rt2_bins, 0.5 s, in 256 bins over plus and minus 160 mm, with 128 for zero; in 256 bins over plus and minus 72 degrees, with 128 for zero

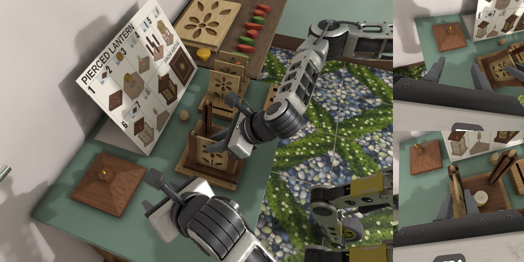R 548 63 142, 67 -3 -74, -5 -100 0, 26. L 602 258 209, 62 -37 -70, -51 -86 0, 58. Base. Camera 451 463 746, 20 -56 -80, -95 -31 -2

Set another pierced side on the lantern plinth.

0 123 108 170 128 128 128 194 128 128 128 128 128 128 121 128 128 128
